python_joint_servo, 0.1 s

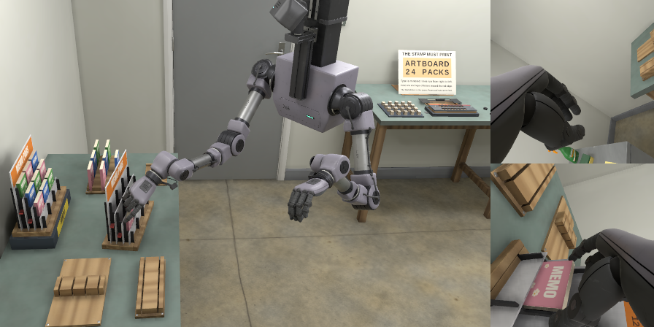R joints 44 -9 52 -15 -41 -39, 773 -213 126, 44 -46 -77, 80 59 10, 55, tips 15 -1 124, 25 94 126, 5 43 74, -11 40 66, -27 38 59. L joints 9 25 131 11 -69 0, 539 355 294, 55 22 -80, -83 24 -50, 14, tips 15 -32 124, 22 -62 125, 5 -61 125, -12 -62 122, -31 -63 110. Torso joints 463. Base. Camera 1601 1037 1189, -66 -57 -50, -68 73 6
right.servo_j([0.767, -0.161, 0.913, -0.260, -0.716, -0.689])
right.gripper.move(0.055)
right.move_thumb(0.015, -0.001, 0.124)
right.move_index(0.025, 0.094, 0.126)
right.move_middle(0.005, 0.043, 0.074)
right.move_ring(-0.011, 0.040, 0.066)
right.move_little(-0.027, 0.038, 0.059)
left.servo_j([0.153, 0.444, 2.294, 0.196, -1.197, -0.007])
left.gripper.move(0.014)
left.move_thumb(0.015, -0.032, 0.124)
left.move_index(0.022, -0.062, 0.125)
left.move_middle(0.005, -0.061, 0.125)
left.move_ring(-0.012, -0.062, 0.122)
left.move_little(-0.031, -0.063, 0.110)
torso.move(0.463)
base.move(0.000, 0.000, 0.000)

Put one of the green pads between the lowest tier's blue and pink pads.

right.servo_j([0.765, -0.164, 0.930, -0.259, -0.730, -0.693])
right.gripper.move(0.057)
right.move_thumb(0.015, -0.003, 0.124)
right.move_index(0.025, 0.095, 0.126)
right.move_middle(0.005, 0.043, 0.073)
left.gripper.move(0.015)
left.move_index(0.022, -0.063, 0.125)
left.move_little(-0.031, -0.062, 0.109)
